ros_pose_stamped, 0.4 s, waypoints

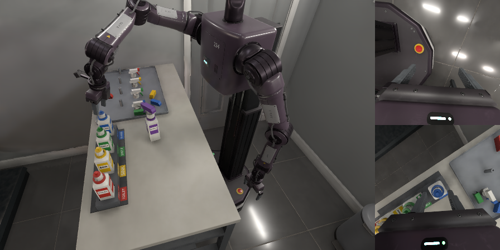R 623 -127 1044, 19 -15 -97, -62 -78 0, 53. L -58 281 445, -1 0 -100, 0 100 0, 110. Base. Camera 579 693 1625, -31 -65 -69, -90 43 0
right_pose: {position: {x: 0.6233, y: -0.1272, z: 1.0444}, orientation: {x: 0.936, y: -0.328, z: 0.118, w: 0.040}}
right_gripper: {position: 0.0531}
left_pose: {position: {x: -0.0584, y: 0.2808, z: 0.4451}, orientation: {x: 0.000, y: -1.000, z: 0.002, w: 0.006}}
left_gripper: {position: 0.1100}
base: {forward: 0.0000, left: 0.0000, turn_left: 0.000}

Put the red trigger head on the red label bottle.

right_pose: {position: {x: 0.6231, y: -0.1265, z: 1.0761}, orientation: {x: 0.936, y: -0.328, z: 0.117, w: 0.040}}
left_pose: {position: {x: -0.0584, y: 0.2805, z: 0.4452}, orientation: {x: 0.000, y: -1.000, z: 0.001, w: 0.006}}
base: {forward: 0.0000, left: -0.0001, turn_left: 0.000}
